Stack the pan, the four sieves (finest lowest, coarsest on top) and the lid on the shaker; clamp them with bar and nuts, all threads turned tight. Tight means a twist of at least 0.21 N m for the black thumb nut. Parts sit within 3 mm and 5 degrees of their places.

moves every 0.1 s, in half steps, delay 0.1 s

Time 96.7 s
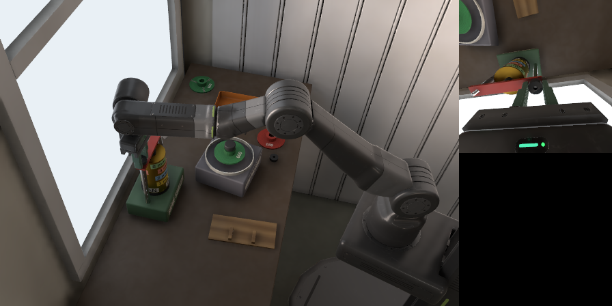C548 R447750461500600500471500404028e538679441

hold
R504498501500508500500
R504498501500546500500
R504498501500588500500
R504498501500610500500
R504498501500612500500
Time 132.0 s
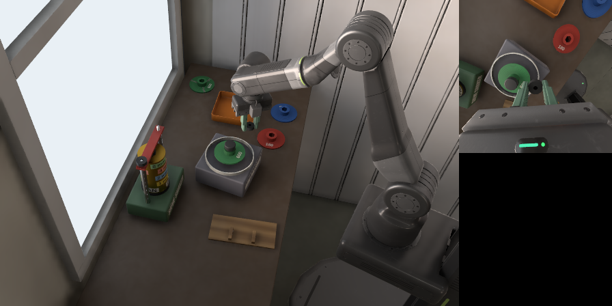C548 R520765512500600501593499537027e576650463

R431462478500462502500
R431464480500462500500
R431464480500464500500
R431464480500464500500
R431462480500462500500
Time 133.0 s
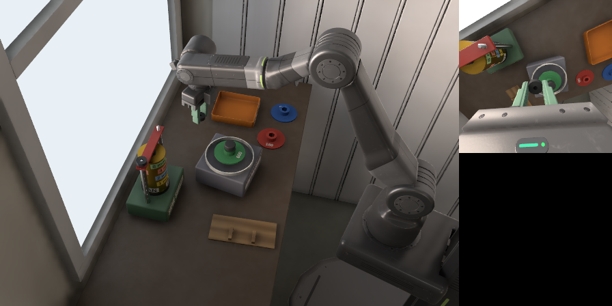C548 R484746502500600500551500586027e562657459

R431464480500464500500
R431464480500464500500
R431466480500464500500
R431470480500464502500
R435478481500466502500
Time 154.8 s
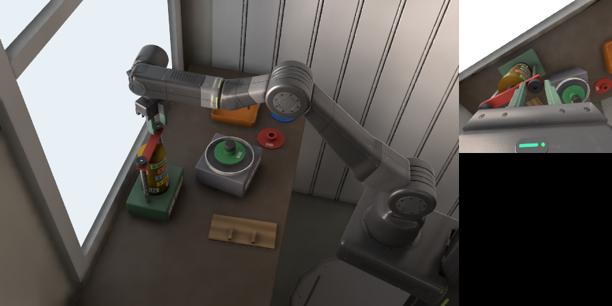C548 R456750494500600500552500586037e540678458

R502498500500388500500
R502498499500388500500
R502498499500386500500
R502498500500386500500
R504498501500388500500
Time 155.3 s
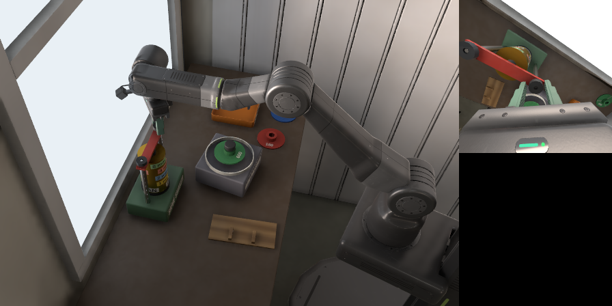C548 R456750494500600500444500583037e540678457

R504498501500388500500
R502498500500388500500
R502498500500388500500
R502498500500388500500
R502498500500386500500
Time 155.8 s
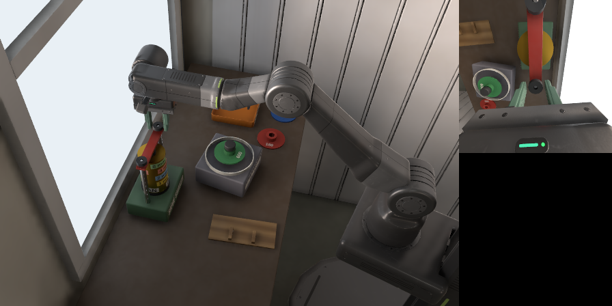C548 R456750494500600500400500505037e540679458

R502498499500386500500
R504498499500388500500
R504498501500396500500
R502498500500434500500
R502498500500474500500
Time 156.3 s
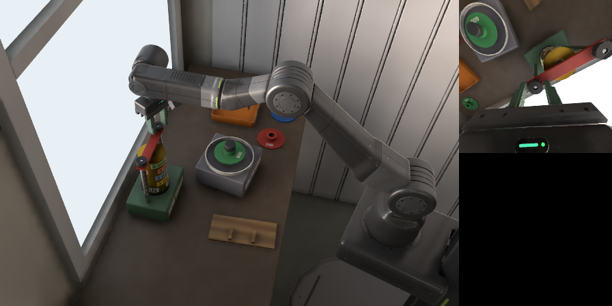C548 R456750494500600500448500415037e540678457

hold
hold
R502498500500500502478
hold
hold
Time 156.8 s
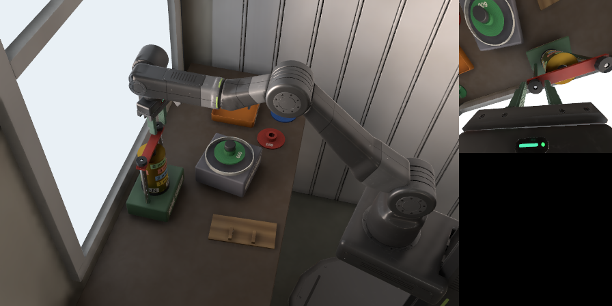C548 R456750494500600500453500412037e540678457

hold
hold
hold
R502498500500508500500
R502498500500546500500
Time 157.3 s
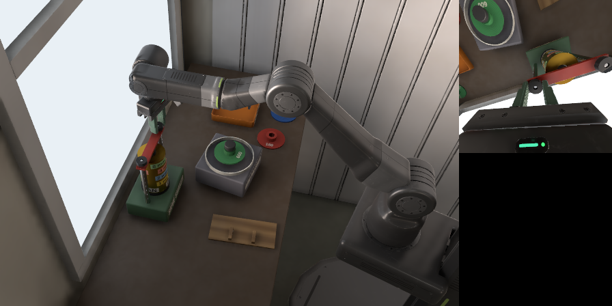C548 R456750494500600500451500413028e540678457

R502500500500588500500
R504500501500608500500
R504500501500612500500
R504500501500614500500
R504500501500614500500
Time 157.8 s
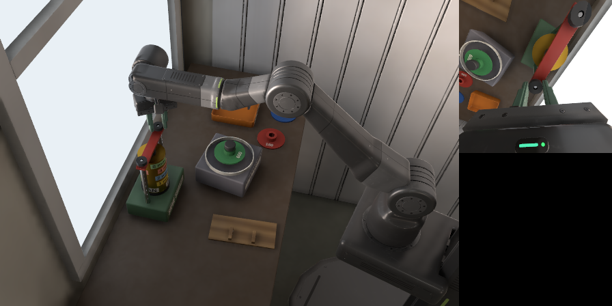C548 R456750494500600500401500487028e540678457

R504500501500612500500
R504500501500612500500
R504500501500614500500
R504500501500614500500
R504500501500612500500
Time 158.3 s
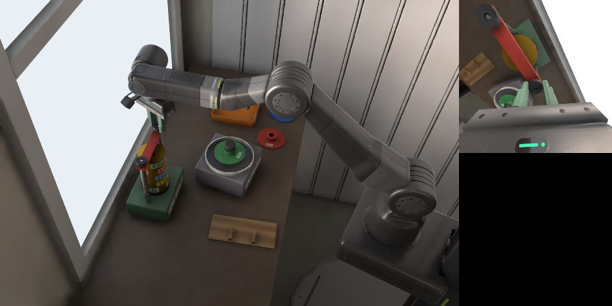C548 R456750494500600500438500578028e540679458

R504500501500612500500
R504500501500614500500
R504500501500614500500
R504500499500612500500
R504500499500612500500
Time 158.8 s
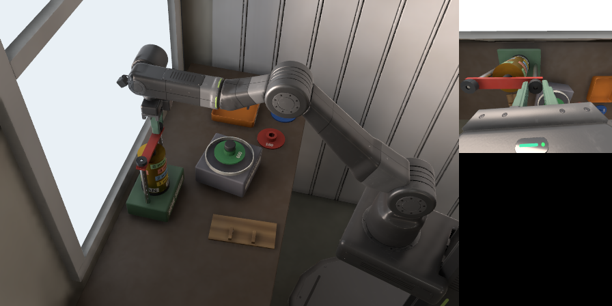C548 R456750495500600500526500597028e540679458

R504500499502612500500
R504500499502614500500
R504500499500614500500
R504500499500612500500
R504500499500612500500
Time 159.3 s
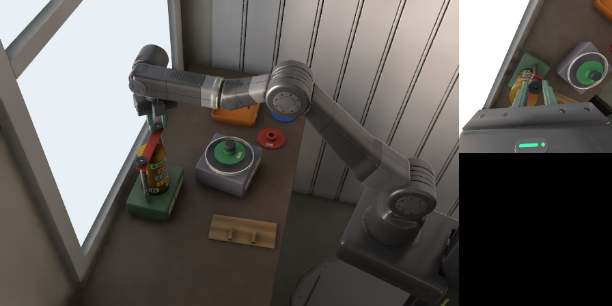C548 R456750495500600500596500528028e540678458

R504500499500612500500
R504500499500612500500
R504500499500614500500
R504500499500614500500
R502500499500612500500
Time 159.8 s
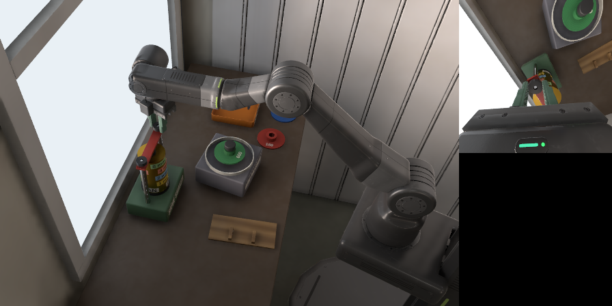C548 R456750495500600500566500424028e540678458

R502500499500612500500
R502500499500606500510
R502500499500568500500
hold
hold
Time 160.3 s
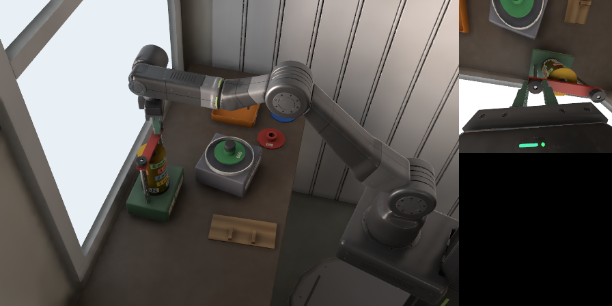C548 R456750494500600500501500400031e540679458

hold
hold
R504496501500492500500
R504498501500454500500
R502498500500414502500
R502498500500392502500
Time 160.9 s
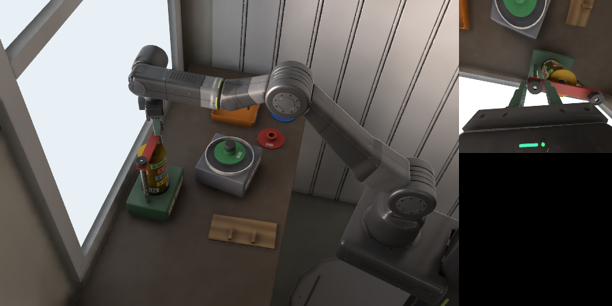C548 R456750494500600500514500401038e540679457

R502498500500388500500
R502498500500388500500
R502498500500388500500
R504498501500388500500
R504498501500386500500
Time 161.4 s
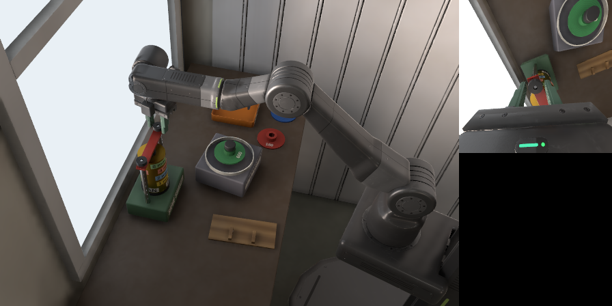C548 R456750494500600500591500459038e540678458

R502498500500386500500
R502498500500388500500
R502498499500388500500
R504498499500388500500
R504498501500388500500
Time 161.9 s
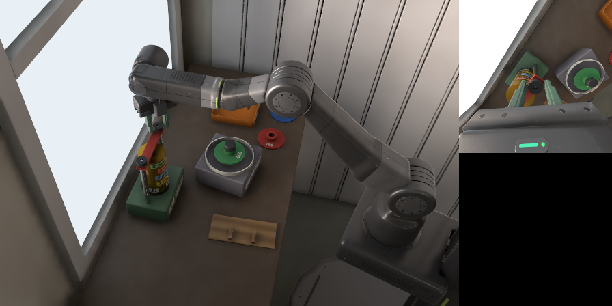C548 R456750494500600500575500566038e540678457

R502498500500386500500
R502498500500386500500
R502498500500388500500
R502498500500388500500
R502498500500388500500
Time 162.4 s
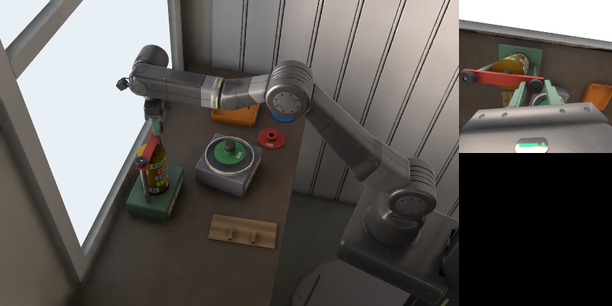C548 R456750495500600500482500598038e540679458

R502500499500388500500
R504500499500388500500
R504498501500386500500
R502496500500386500500
R502498500500388500500
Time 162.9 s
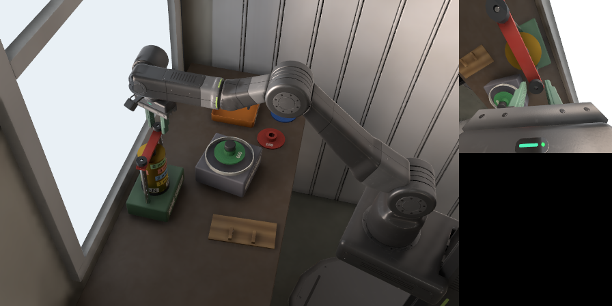C548 R456750494500600500406500535038e540679458

R502500500500388502500
R502498500500388502500
R502496500500388500500
R502498499500386500500
R504500499500394500500
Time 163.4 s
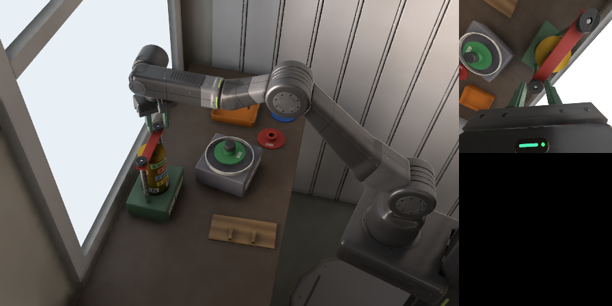C548 R456750495500600500416500446038e540679458

R504498501500434500500
R502498500500476500500
hold
hold
R502498500500500502492
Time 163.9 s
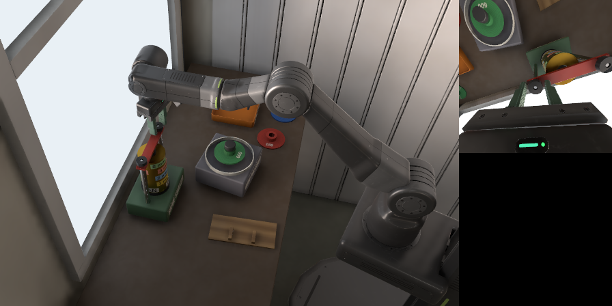C548 R456750494500600500452500412038e540679458

hold
R502496500500500500492
hold
R502498500500500500492
hold
hold
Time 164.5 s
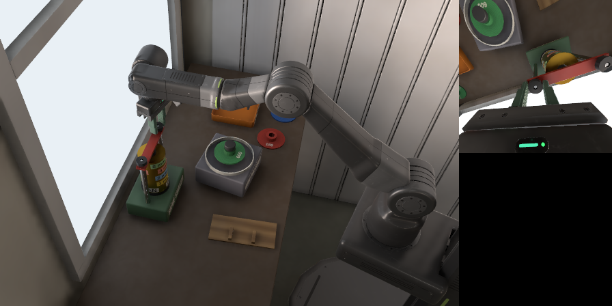C548 R456750495500600500452500412030e540679458

hold
hold
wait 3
R502498499500506500500
R502500499500542500500
R502500499500582500500
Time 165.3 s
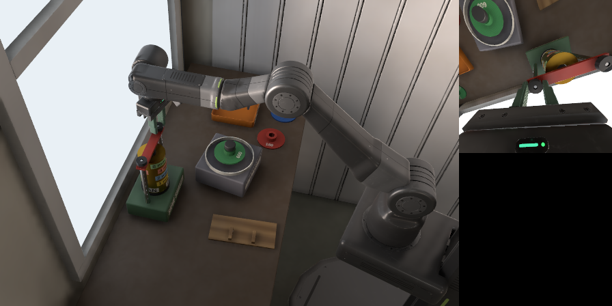C548 R456750495500600500448500415029e540679458

R502500500500602500500
R502500500500606500500
R502500500500606500500
R502500499500604500500
R502500499500604500500
